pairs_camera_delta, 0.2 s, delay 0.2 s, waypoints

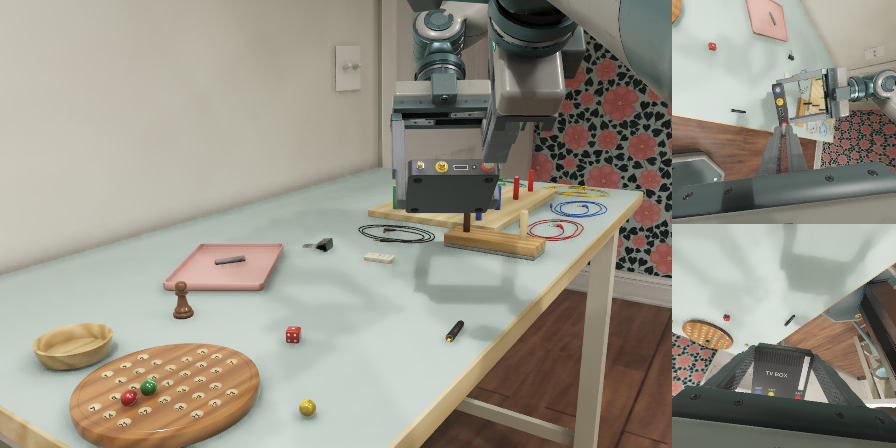R 136 -34 744, -4 89 -46, 100 0 -8, 99. L 164 -81 622, 8 43 90, 7 -90 43, 8. Camera 317, -2 -97 -26

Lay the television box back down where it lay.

R: position x=+0 y=+0 z=+1 rotation rx=+0.5 ry=-0.7 rz=-0.1 grip=-19 | L: position x=+0 y=+0 z=-1 rotation rx=-4.8 ry=-25.5 rz=-50.8 grip=-8
